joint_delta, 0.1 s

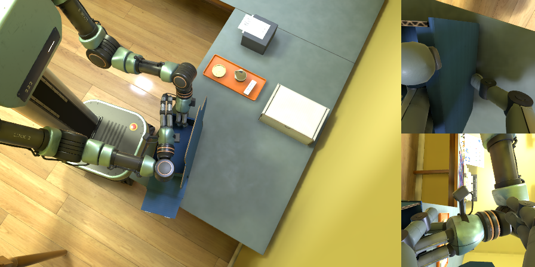R joints 25 -11 58 74 -102 -99, 464 80 145, -31 95 -8, -4 8 100, 94, tips 0 -51 147, 12 60 147, -12 60 147. L joints 14 -10 86 13 -95 -82, 514 86 25, 8 -38 -92, -6 92 -39, 4, tips 0 11 143, 12 -10 145, -12 -10 145. Torso joints 759. Base. Camera 713 -256 1198, -10 26 -96, 94 34 -1

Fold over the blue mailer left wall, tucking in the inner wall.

R506505470498505480522t500477495i500500500m500501501 L501501500503499501496t500482491i500514493m500516493 B500500500
